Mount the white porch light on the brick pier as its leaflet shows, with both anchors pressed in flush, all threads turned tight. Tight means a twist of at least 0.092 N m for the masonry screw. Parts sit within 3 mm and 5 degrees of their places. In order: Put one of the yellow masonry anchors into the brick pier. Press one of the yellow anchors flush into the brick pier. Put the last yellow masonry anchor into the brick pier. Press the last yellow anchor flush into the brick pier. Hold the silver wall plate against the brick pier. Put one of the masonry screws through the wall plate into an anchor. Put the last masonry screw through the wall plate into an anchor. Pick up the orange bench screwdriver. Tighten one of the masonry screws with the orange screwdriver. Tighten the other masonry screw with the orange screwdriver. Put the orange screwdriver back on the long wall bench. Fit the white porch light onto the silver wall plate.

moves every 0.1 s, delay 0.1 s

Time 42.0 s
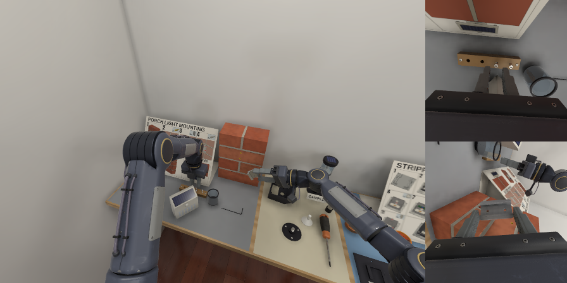C536 R547646388417530547459411483063e619625285 L480672393500600500595500467022e462568331

R499493510498513513500
R499494510498513513500
R499494510498512514500
R499494510499512514500
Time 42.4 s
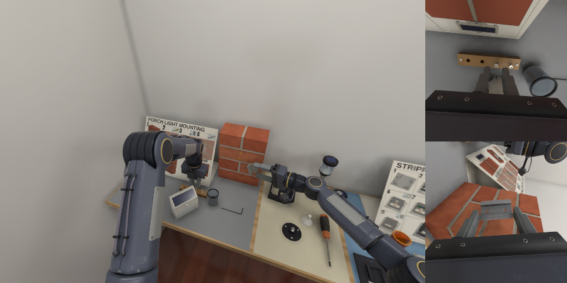C536 R547644393423515562475403493063e620632283 L480672393500600500595500467022e462568331

R498494510499512514500
R499494510498512514500
R499495509498512513500
R499497504499508507500
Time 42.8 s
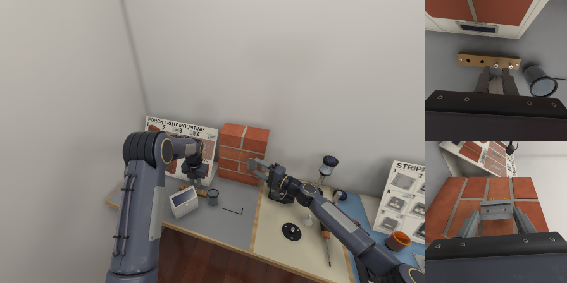C536 R547642398434502575496400499063e618641283 L480672393500600500595500467022e462568331

hold
hold
hold
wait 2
R498499500
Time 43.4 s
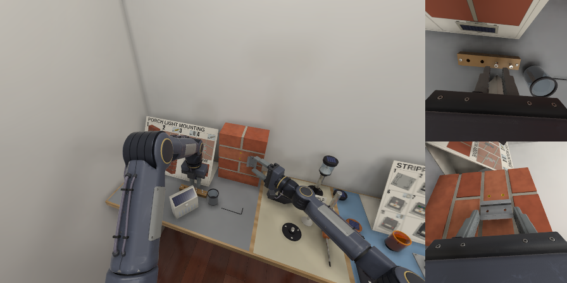C536 R546642399437500578500400499063e618642283 L480672393500600500595500467022e463568331

hold
hold
hold
R490498504
